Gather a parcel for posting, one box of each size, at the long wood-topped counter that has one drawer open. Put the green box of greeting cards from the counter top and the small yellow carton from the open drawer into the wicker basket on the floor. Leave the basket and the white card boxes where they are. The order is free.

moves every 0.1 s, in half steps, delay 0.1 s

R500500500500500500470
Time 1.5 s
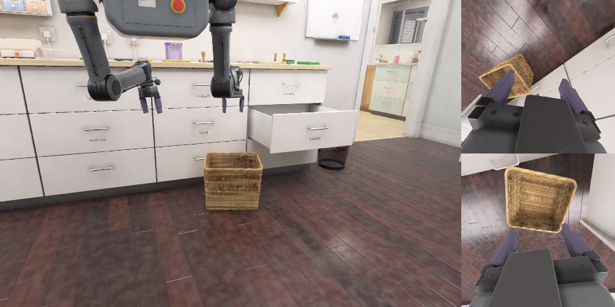C518 R503572657500600500593500537094e489528568 L401567612514599503418510557094e381528522

R505490508502500500500 L488498499502506504500
R512474519506502501500 L468496497505514510500
R519454532510502503500 L451494496509520513500
R524438546512502505500 L441490495511526515500
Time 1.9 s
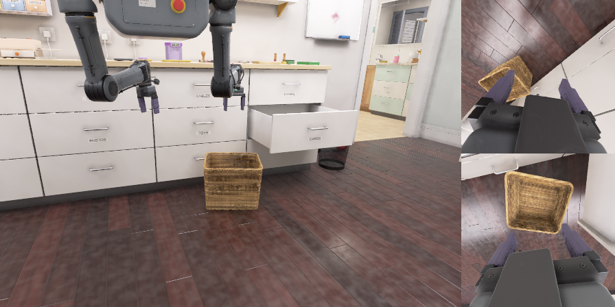C518 R505566661499600505593500536082e489527571 L394566611509599506423503564094e376528521

R531428553514504505500 L437490494512528517500
R533422555514504505500 L437492496512526519500
R535420557516504505500 L439492493510526519500
R535422557516504505500 L439490493510528517500
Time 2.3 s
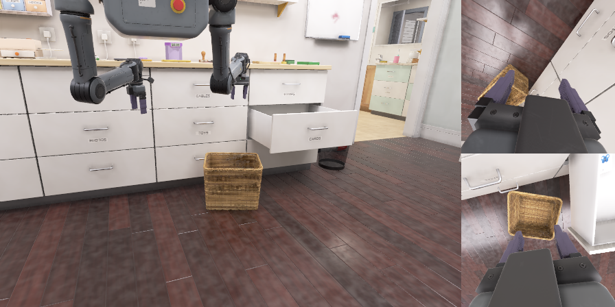C518 R513549673495599516594499533064e488524583 L380564610497599514439487578094e366529516

R533422555516504505500 L437490496510528517500
R533422555516504505500 L437490496510528519500
R533422557516504505500 L437490496508528521500
R533422557516504505500 L437490496508526521500
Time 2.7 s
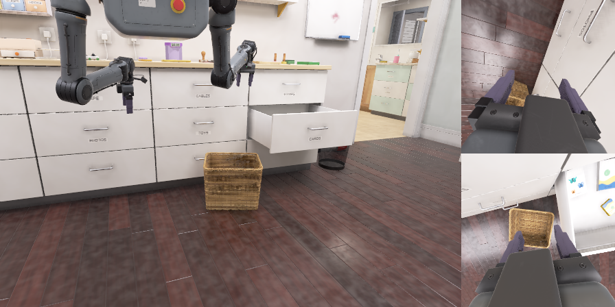C518 R520532686492596529595499530064e489517596 L367561609486596523461473588094e356528510

R535420557516504505500 L437488496508526521500
R535420555516502505500 L437488494506526522500
R533422555517504507500 L439490495506524522500
R533422555516504505500 L439490495504524522500
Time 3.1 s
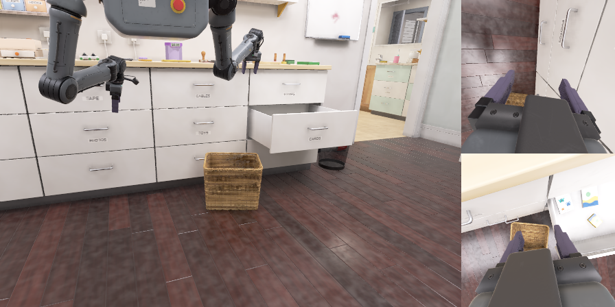C518 R528514698489591540596499528064e492507608 L353559608476592532484464592094e346526504

R535420555516504505500 L437488496504524524500
R535420557516504505500 L439488495502524524500
R533422555516504505500 L439488495502526524500
R531424553516504505500 L437488496502526524500
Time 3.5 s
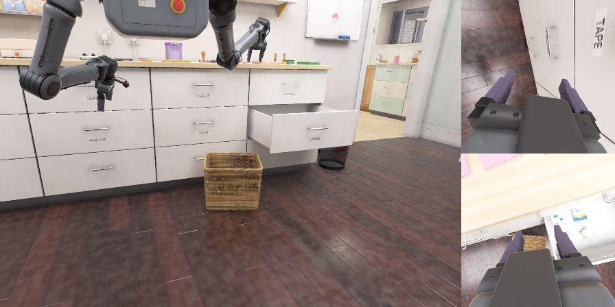C518 R536496710487585551597500525064e496495619 L339556607467586540509461592094e335521499

R528436544514504505500 L435490494498526522500
R521452532510502503500 L435490492496526522500
R512470519 L437488492496526522500e468476475
L435488492496526520500e476480476
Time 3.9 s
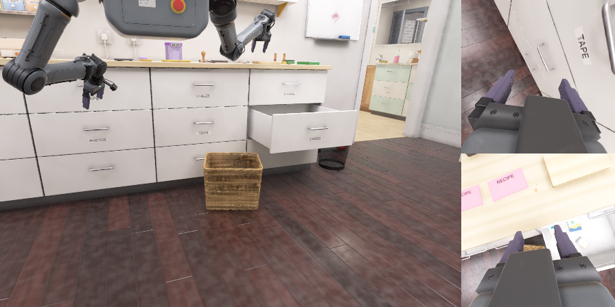C518 R541485718486580558597500523064e499486624 L325554606461580546534467588094e327516493

R498500500502500500500 L431488492494526519500e490490479
L433488492490528519500e499494484
L435488492487528517500e499496490
R502498502 L435490494487526517500e496496496
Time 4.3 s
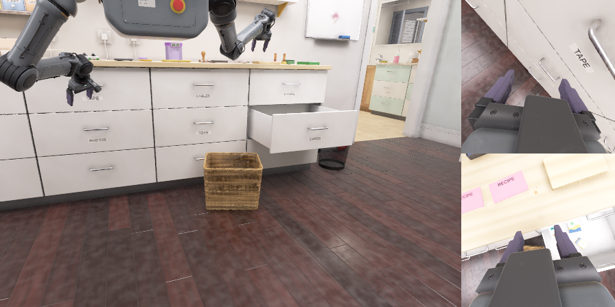C518 R540485718486580558597500523064e499486624 L310551605460578549556479580094e325514489

L433490492485526517500e490494501
R500500500 L433488492485526517500
L437488492487524515500
L447492493489520513500
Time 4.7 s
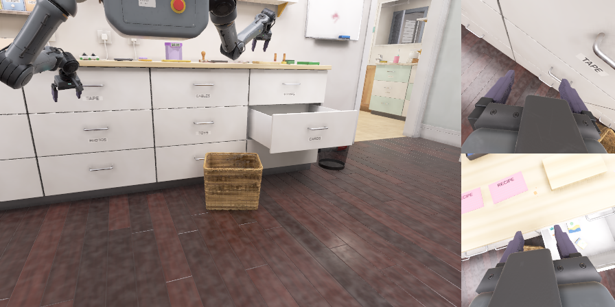C518 R541485718486580559597500523064e499486624 L296549603459577549573495568094e322511489

L465494495493514509500
L486498499
hold
hold
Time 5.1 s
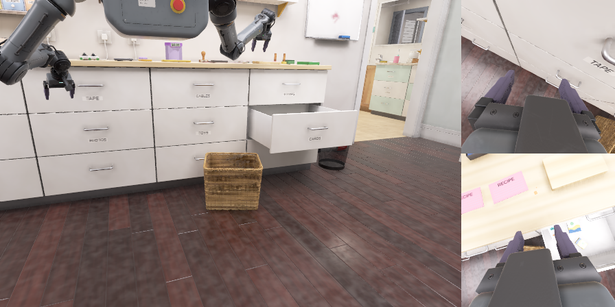C518 R541485718486580559597500523064e499486624 L291548603460577549577500564094e319509489

hold
B499499500
B498495502
B496490504
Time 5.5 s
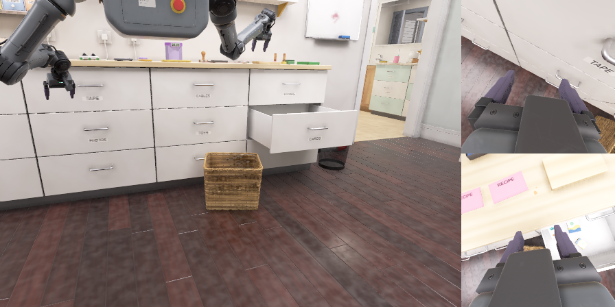C518 R541485718486580558597500523064e500486624 L291548602459577549577500564094e320509489

B493485505
B491481507
B489476509
B487472510
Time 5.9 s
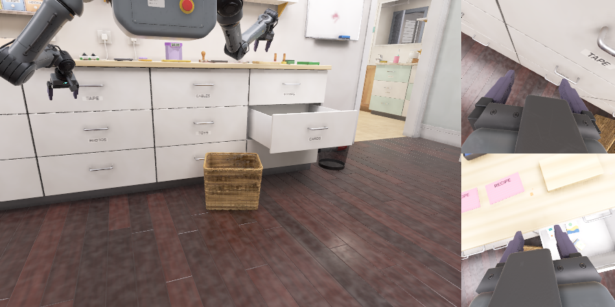C518 R546485720485580558597500525064e506486625 L299548599458577548575500566094e330509486

B485468512
B483463513
B482459515
B480456516
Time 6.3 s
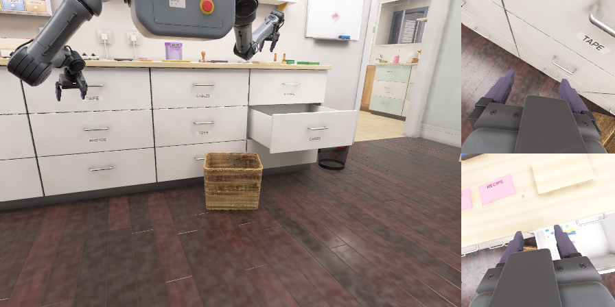C518 R555485723482580557596500529064e520486627 L313548592456577546573500569094e349509481

B479452517
B477449518
B476446520
B475443521
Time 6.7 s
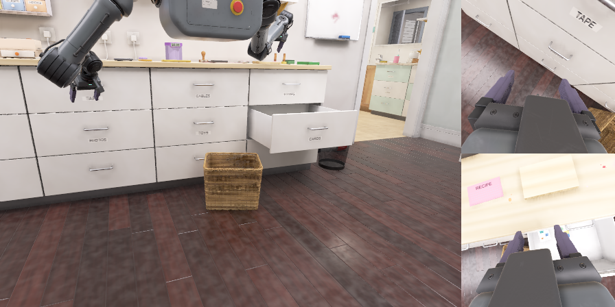C518 R568485729479580556594500535064e538486631 L334548585454577544569500573094e376509476

B474441522
B473439522
B472437522
B471436523
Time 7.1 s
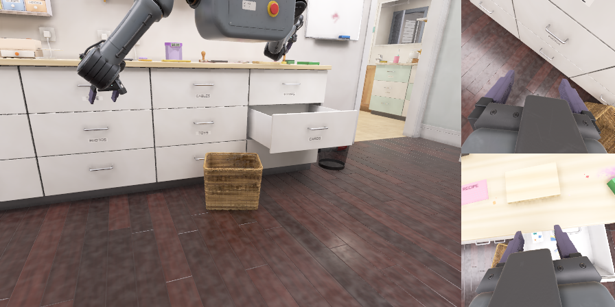C518 R583485737475580555591500541064e560486637 L359548577451577541564500577094e409509471

B471435524
B471433524
B471433524
B470433524
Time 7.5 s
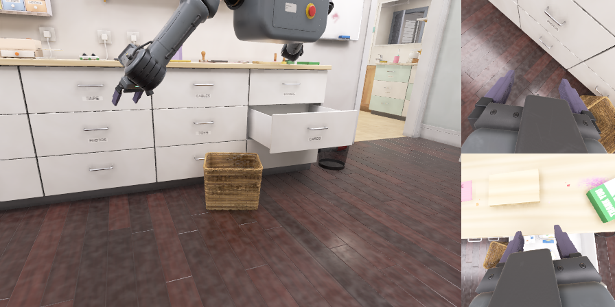C518 R599485747471580553588500548064e583486646 L388548570448577537558500582094e444509468

B471434524
B471435524
B471436523
B472437523
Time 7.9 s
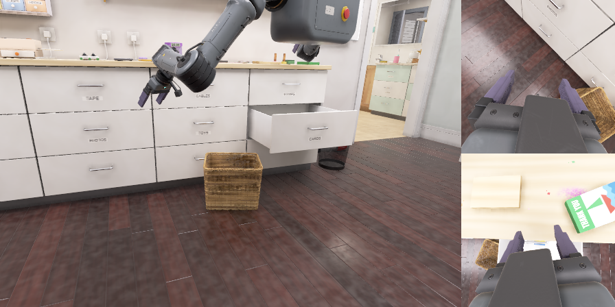C518 R613485758468580551584500554064e605486655 L416548566446577533551500586094e480509468

B473438522
B474440522
B475443521
B476446520
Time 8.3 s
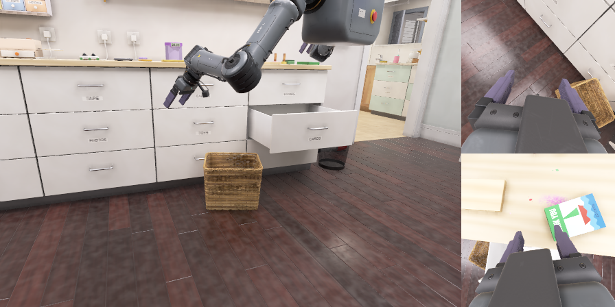C518 R626485769464580548580500560064e624486666 L442548564444577529545500589094e513509471

B477449518
B478452517
B480456516
B482459515
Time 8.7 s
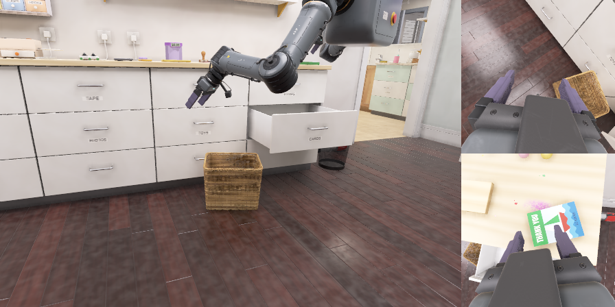C518 R636485778462580546577500564064e640486675 L464548564442577526541500591094e539509475

B483463513
B485468512
B487472511
B489476509
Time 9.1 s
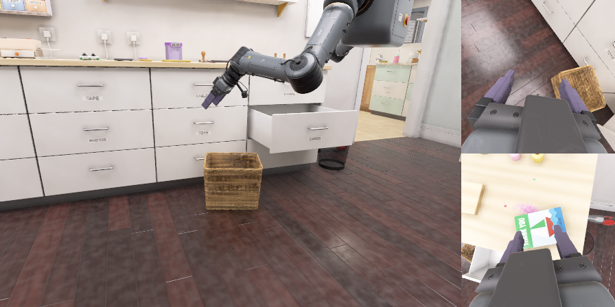C518 R642485785460580545574500567064e650486682 L478548564441577524537500593094e557509478

B491480507
B493485505
B496490503
B498495502
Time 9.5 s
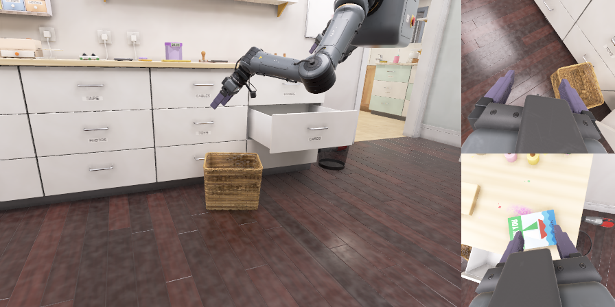C518 R646485788459580544573500568064e655486686 L485548565441577523535500594094e565509480

hold
hold
hold
hold
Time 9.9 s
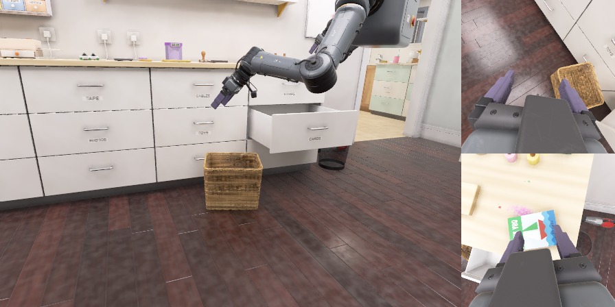C518 R645485788459580544573500568064e655486686 L485548564441577523535500594094e565509480

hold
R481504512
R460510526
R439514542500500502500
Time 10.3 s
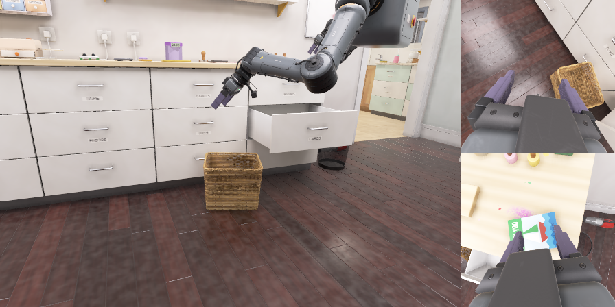C518 R641486791459580544573500568064e655484687 L485548564441577523535500594094e565509480

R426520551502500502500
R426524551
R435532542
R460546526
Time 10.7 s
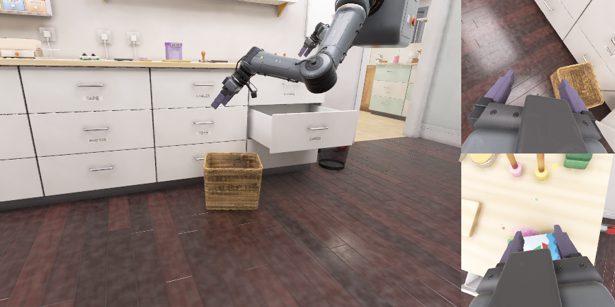C518 R625492802458580544573500569064e654475691 L485548565441577523535500594094e565509480

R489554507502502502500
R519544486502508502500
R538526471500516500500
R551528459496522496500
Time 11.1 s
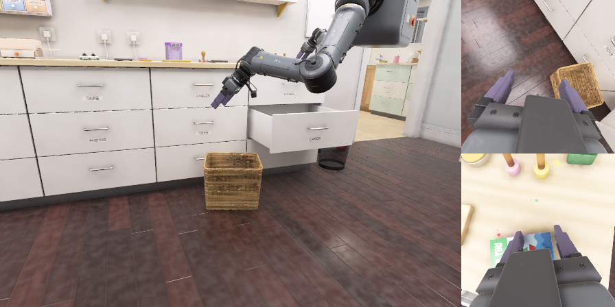C518 R627498801460578548577501563065e653483687 L484548565440577523535499594094e565509480

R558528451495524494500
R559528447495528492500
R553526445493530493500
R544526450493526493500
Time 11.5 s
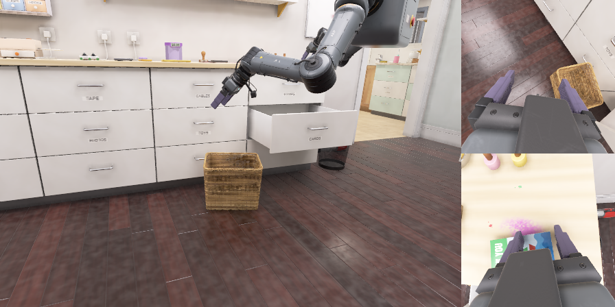C518 R638498792471579554589502545065e656495680 L484548565441577523535500594094e565509480

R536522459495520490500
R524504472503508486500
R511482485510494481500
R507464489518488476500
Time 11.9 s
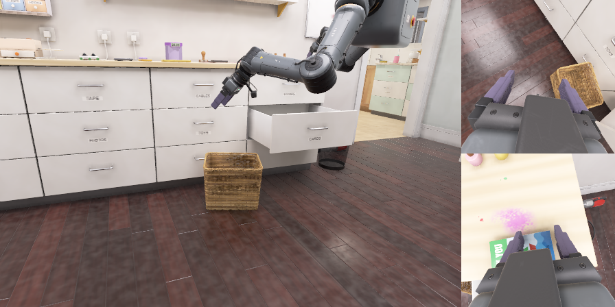C518 R643497786480579559592495538064e662501677 L485548564441577523535500594094e565509480

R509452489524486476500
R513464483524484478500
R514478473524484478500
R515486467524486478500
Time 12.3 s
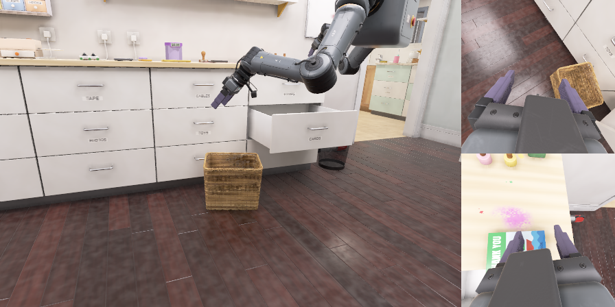C518 R646488782486570570584471545064e669506674 L485548565441577523535500594094e565509480

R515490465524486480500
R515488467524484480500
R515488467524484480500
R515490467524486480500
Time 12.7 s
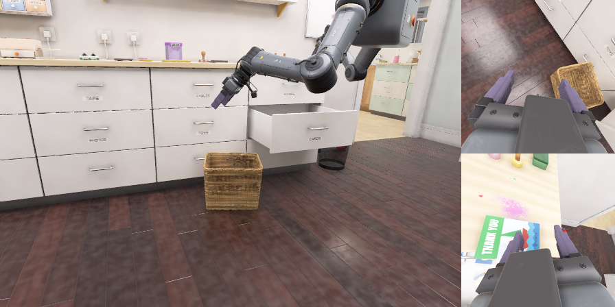C518 R649486774488558581572449547064e677514665 L485548565441577523535500594094e565509480

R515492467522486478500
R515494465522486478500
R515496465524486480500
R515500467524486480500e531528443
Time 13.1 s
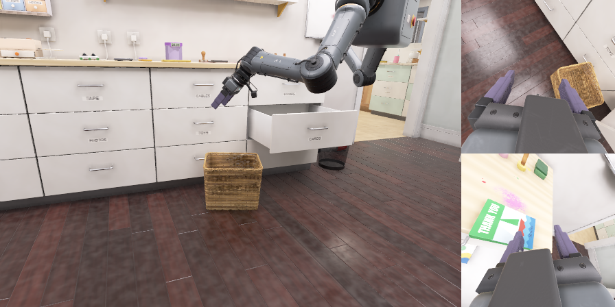C518 R652484766487544589557430543064e686520655 L485548565441577523535500594094e565509480

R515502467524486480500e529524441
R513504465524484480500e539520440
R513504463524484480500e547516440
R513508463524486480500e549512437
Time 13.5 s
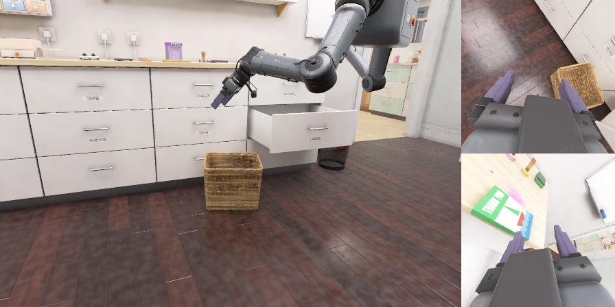C518 R655485758483530594540415535064e694525642 L485548564441577523535500594094e565509480

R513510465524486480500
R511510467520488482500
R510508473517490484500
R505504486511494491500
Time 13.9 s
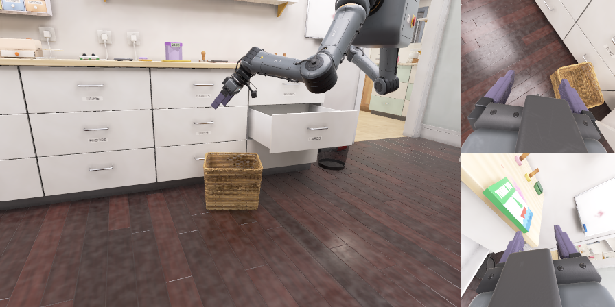C518 R657487751477518596525406523064e704525630 L485548564441577523535500594094e565509480

hold
hold
hold
R495498507493504507500
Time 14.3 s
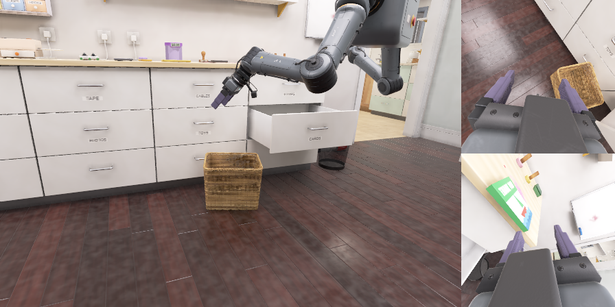C518 R657487750477516596523405522064e705525629 L485548565441577523535500594094e565509480

R491496515485508515500
R486492521480510522500
R482494524476512524500
R482494524476512524500
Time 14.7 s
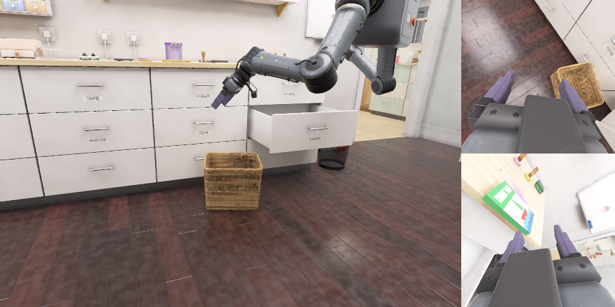C518 R655486754481527594539414532064e696526637 L485548565441577523535500594094e565509480

R482494522476512522500
R482494522476512522500
R482492524476514524500
R480494524478514524500
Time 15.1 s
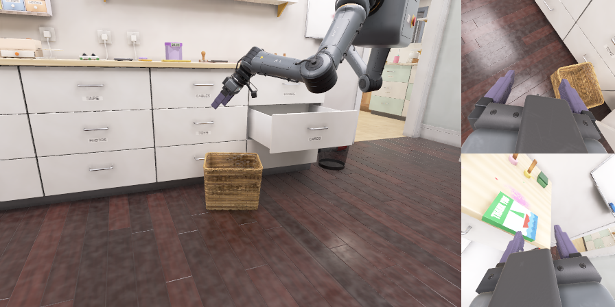C518 R651484760483540590557430542064e685524648 L485548564441577523535500594094e565509480

R480496524478512524500
R480498524476512524500
R478498526476512524500
R476500528476512522500
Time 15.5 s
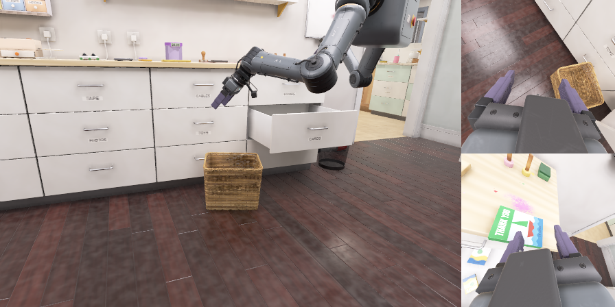C518 R646484765483552584573450546064e675519658 L485548564441577523535500594094e565509480

R474500528476514522500
R475502530476514524500
R473504531478512524500
R471504531478512524500
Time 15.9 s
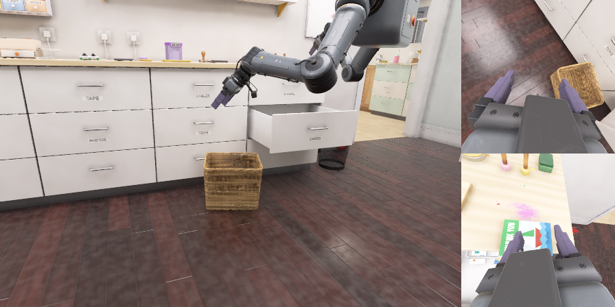C518 R640484772480563575585473545064e667512667 L485548565441577523535500594094e565509480

R471504533476512524500
R468508541478512524500
R464514549480512522500
R463524560487508515500
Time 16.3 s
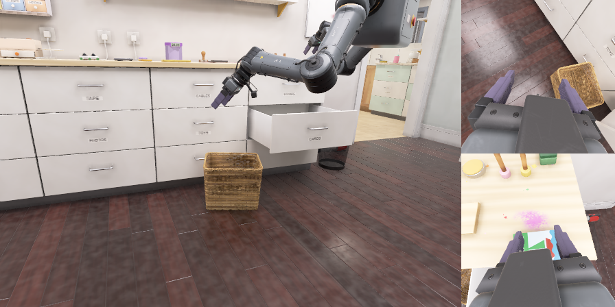C518 R633487781474571566592497540064e658503674 L485548565441577523535500594094e565509480

R468534565
R480548546500500502500
R493556517
R505550488
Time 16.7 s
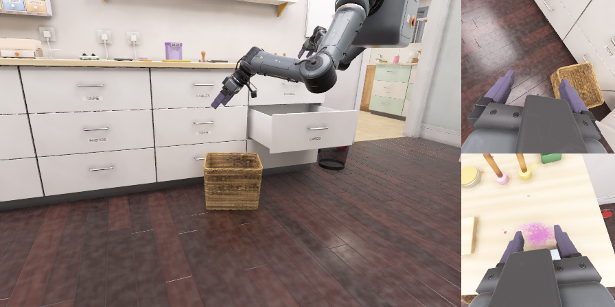C518 R628496791472571564592501539064e654499676 L485548565441577523535500594094e565509480

R515536467500502498500
R521518460498504498500
R519502462498504496500
R514482475503500492500
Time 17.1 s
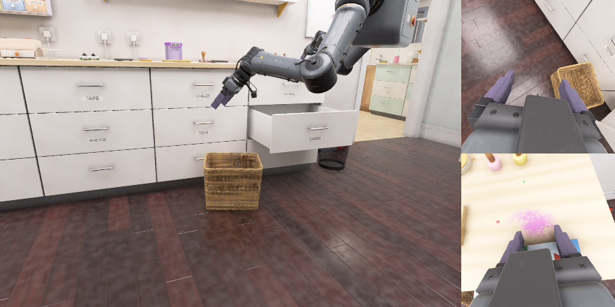C518 R632500783475572564593500537064e657506671 L485548565441577523535500594094e565509480

R507458491513492485500
R505448493520488478500
R509452487524486476500
R514466475524486476500
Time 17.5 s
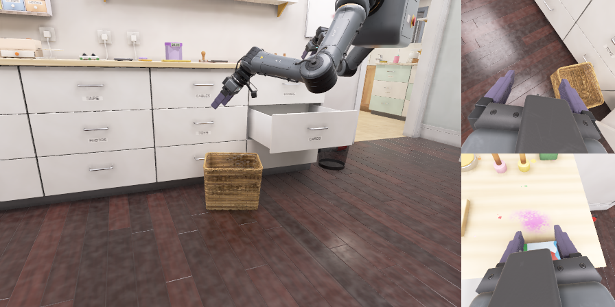C518 R634490781480566572588480542064e664508671 L485548565441577523535500594094e565509480

R517480464524486476500
R517486462526486476500
R519486462526486476500
R517486464524486476500
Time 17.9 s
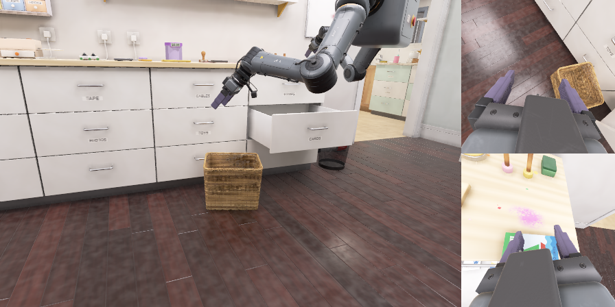C518 R637486772484555582578456545064e676514665 L485548564441577523535500594094e565509480

R517488464524486476500
R517492462526486476500
R517494460526486476500e565516464
R517496460524486476500e567512464
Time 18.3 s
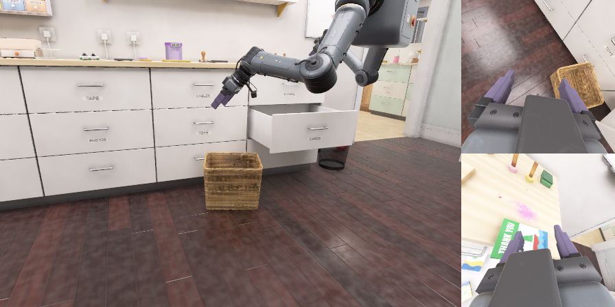C518 R641484764484542590562434542064e691518658 L485548565441577523535500594094e565509480

R515500461524486476500e583502466
R515502461526486476500e593492468
R517504460526484476500e593484466
R517508460524486476500e591478466
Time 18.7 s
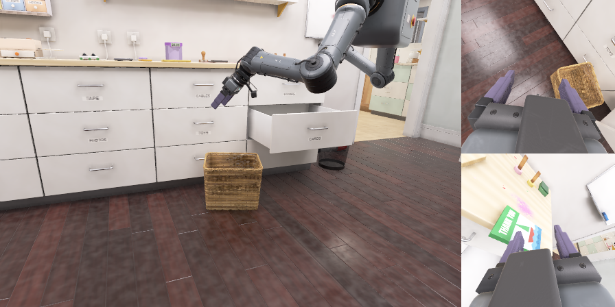C518 R644485755480527594543416534064e711517650 L485548565441577523535500594094e565509480

R515510461524486476500e579478465
R511510463522488478500
R509508469519490482500
R507506483511494491500
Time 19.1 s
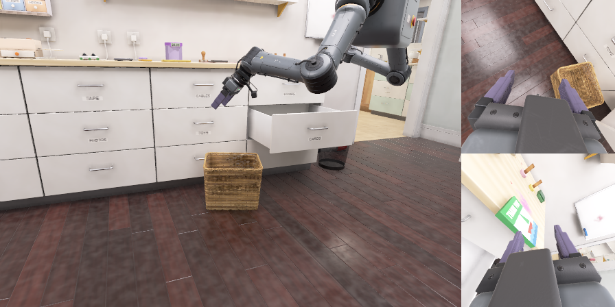C518 R647487747475516596525406522064e725513643 L485548564441577523535500594094e565509480

hold
hold
hold
hold
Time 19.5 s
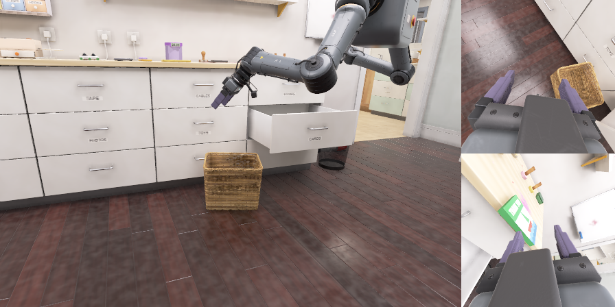C518 R647487746474514596524405521064e726512641 L485548565441577523535500594094e565509480

hold
R498514504505496493500
R495530510513492487500
R493540513517490482500
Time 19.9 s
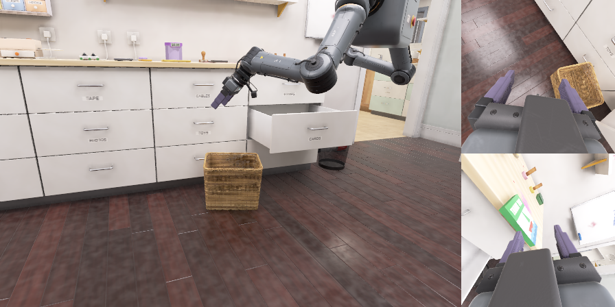C518 R647490747472511595519403517064e727512641 L485548565441577523535500594094e565509480

R493544515520488480500
R492544519520488480500
R490542523519488482500
R487530529513492487500
